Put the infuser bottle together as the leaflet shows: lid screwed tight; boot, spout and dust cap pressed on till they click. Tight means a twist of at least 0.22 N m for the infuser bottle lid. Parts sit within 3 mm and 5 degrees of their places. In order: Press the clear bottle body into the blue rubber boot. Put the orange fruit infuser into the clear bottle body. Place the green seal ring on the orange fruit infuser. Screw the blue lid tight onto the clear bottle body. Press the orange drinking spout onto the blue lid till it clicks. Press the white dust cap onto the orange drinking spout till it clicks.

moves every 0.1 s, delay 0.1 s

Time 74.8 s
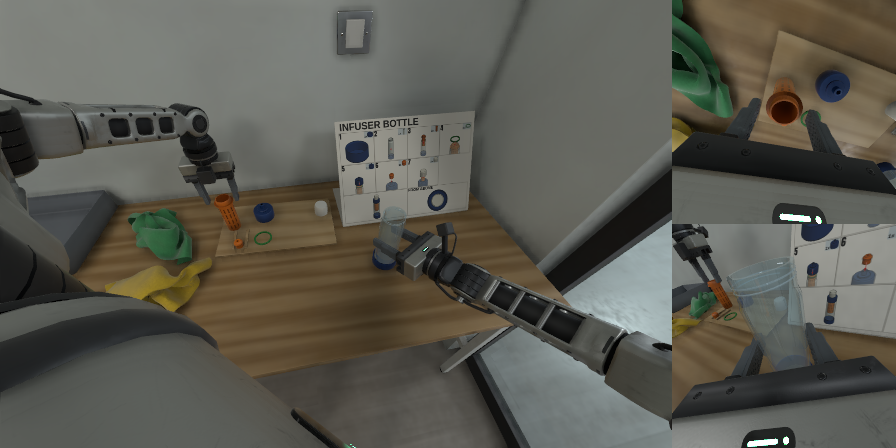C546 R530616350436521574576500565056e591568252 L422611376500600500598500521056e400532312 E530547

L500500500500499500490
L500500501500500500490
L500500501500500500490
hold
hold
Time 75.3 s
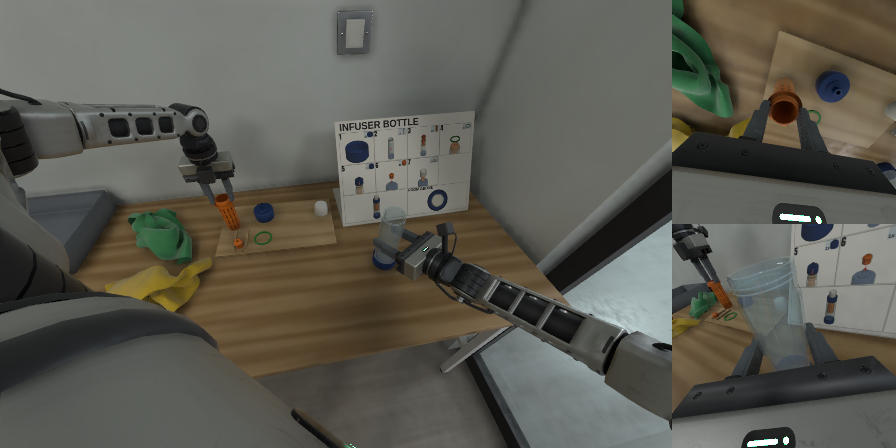C546 R530616350436521574576500565056e591568252 L422610376500600500598500522038e400532312 E530547

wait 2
L501485500500503500500
L503470499500505500500
L516463496500507500500
L530465492500509500500
L542470489500509500500
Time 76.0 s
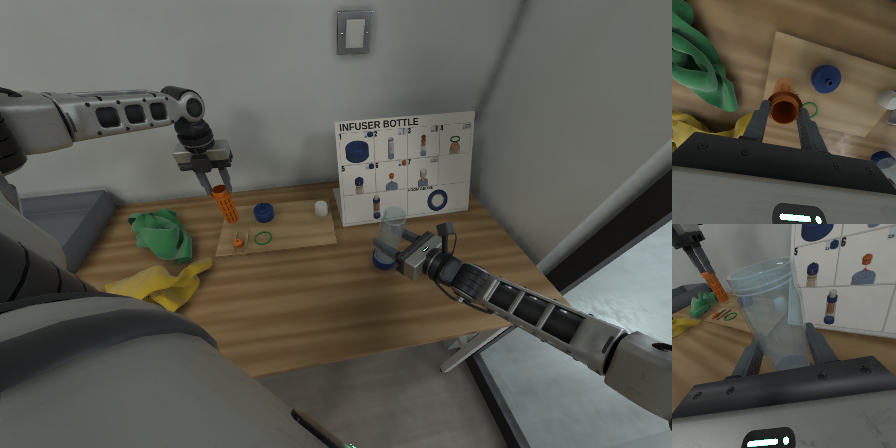C546 R530616350436521574576500565056e591568252 L425600375500600500599500515038e398530310 E530547

Re500500500 L548476487499509500500e508491509
L551479487499509500500
L551479487500509500500
L551480486500509500500
L551480486499509500500
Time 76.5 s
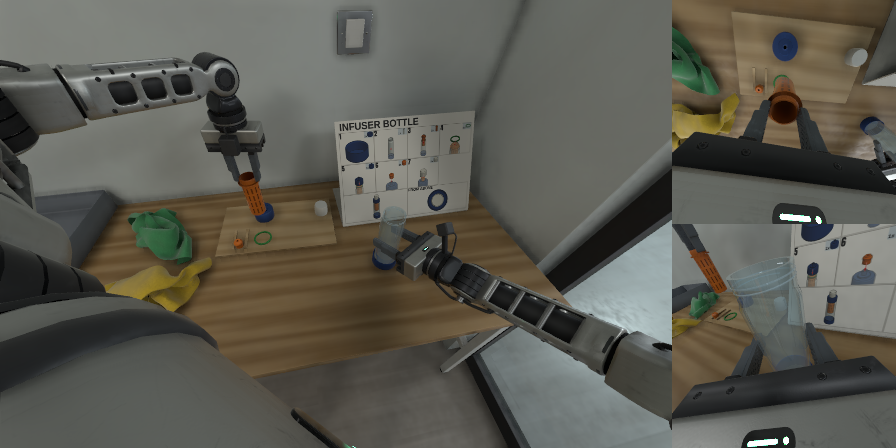C546 R530616350436521574576500565056e591568252 L450587369500600500600500498038e403526315 E530547

L551480487499508500500
L551480487500508499500e526487517
L551479486500509499500e528485516
L551479486500509500500e532486516
L551480487500509500500e536488516
